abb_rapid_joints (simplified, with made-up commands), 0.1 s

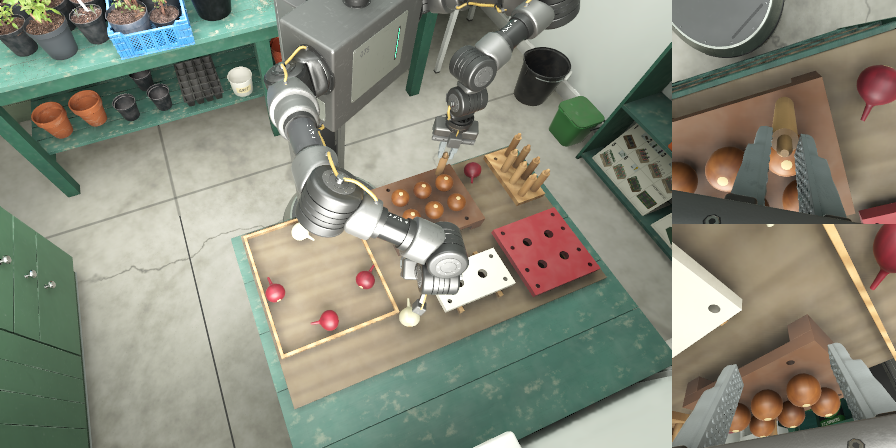R joints 107 36 -125 77 -67 49 2, 534 -303 134, -32 39 -86, -78 -63 0, 68. L joints 113 1 -106 117 -66 14 149, 391 14 154, -1 0 -100, 84 54 0, 20. Torso joints 779. Base. Camera 645 -736 1068, -32 35 -88, 74 67 0
T_ROB_R: MoveAbsJ [106.6,36.3,-125.1,77.4,-67.1,48.6,2.4], v10, fine, tool0;
T_ROB_R: g_MoveTo 68.5;
T_ROB_L: MoveAbsJ [112.6,0.8,-105.8,117.1,-66.0,13.6,148.9], v10, fine, tool0;
T_ROB_L: g_MoveTo 19.8;
Set_torso [779.4];
Set_base [0.0,0.0,0.0];

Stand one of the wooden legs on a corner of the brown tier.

T_ROB_R: MoveAbsJ [106.5,36.2,-125.1,77.3,-67.0,48.6,2.3], v10, fine, tool0;
T_ROB_L: MoveAbsJ [113.0,1.0,-105.4,117.3,-66.2,14.1,149.0], v20, fine, tool0;
T_ROB_L: g_MoveTo 25.5;
